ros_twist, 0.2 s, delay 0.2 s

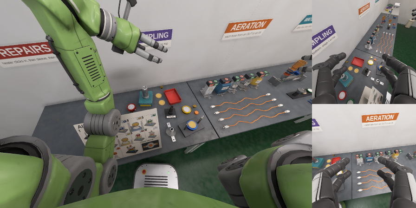R 450 -555 525, 81 11 -58, 14 -99 0, 67, tips 18 -41 147, 18 41 147, -18 41 146, -18 -42 146. L 480 24 550, 51 -64 -57, -78 -63 0, 86, tips 18 51 147, 18 -51 147, -18 -51 147, -18 51 147. Base. Camera 105 -1 741, 57 2 -82, 3 -100 0

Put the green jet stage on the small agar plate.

right_twist: {linear: {x: -0.001, y: -0.002, z: -0.001}, angular: {x: 0.00, y: 0.00, z: 0.00}}
right_gripper: {position: 0.066}
right_thumb: {thumb_x: 0.000, thumb_y: 0.000, thumb_z: 0.000}
right_index: {index_x: 0.000, index_y: 0.000, index_z: 0.000}
right_middle: {middle_x: 0.000, middle_y: 0.000, middle_z: 0.000}
right_ring: {ring_x: 0.000, ring_y: 0.000, ring_z: 0.000}
left_twist: {linear: {x: 0.000, y: 0.000, z: 0.000}, angular: {x: 0.00, y: 0.00, z: 0.00}}
left_gripper: {position: 0.086}
left_thumb: {thumb_x: 0.000, thumb_y: 0.000, thumb_z: 0.000}
left_index: {index_x: 0.000, index_y: 0.000, index_z: 0.000}
left_middle: {middle_x: 0.000, middle_y: 0.000, middle_z: 0.000}
left_ring: {ring_x: 0.000, ring_y: 0.000, ring_z: 0.000}
cmd_vel: {linear: {x: 0.039, y: 0.312}, angular: {z: 0.00}}
